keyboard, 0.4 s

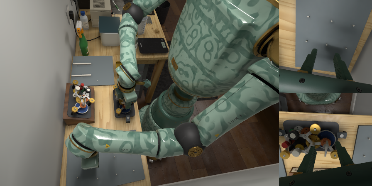R 9 634 355, -1 100 -1, 42 -1 -91, 46. L -97 632 115, 0 100 0, 16 0 -99, 40. Base. Camera 731, 10 84 54, 99 -12 0

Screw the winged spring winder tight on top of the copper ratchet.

R> q51 j1
